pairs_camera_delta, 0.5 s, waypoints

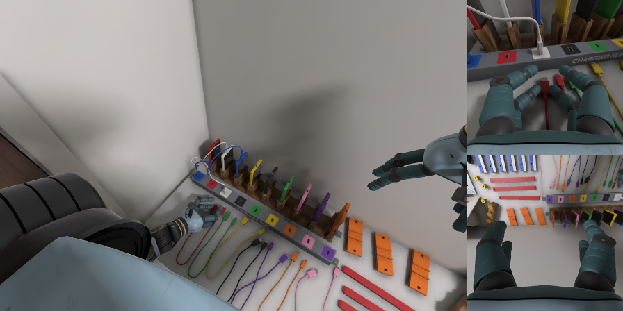R 320 70 386, 0 63 78, -82 -44 36, 112, tips 19 -66 131, 19 66 131, -19 66 131, -19 -66 131. L -73 187 806, 66 -28 69, 70 56 -45, 30, tips 19 28 131, 19 -18 131, -19 -14 131, -19 14 132. Base. Camera 771, 0 -63 -78

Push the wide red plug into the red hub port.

R: position x=+1 y=+0 z=+0 rotation rx=+0.1 ry=+0.0 rz=+0.0 | L: position x=-26 y=-13 z=+11 rotation rx=+0.1 ry=-0.1 rz=+0.1 grip=-1 thumb thumb_x=+0 thumb_y=+0 thumb_z=+0 index index_x=+0 index_y=+1 index_z=+0 middle middle_x=+0 middle_y=+12 middle_z=-5 ring ring_x=+0 ring_y=-12 ring_z=-5 | base forward=+1 left=-28 turn_left=+0.0
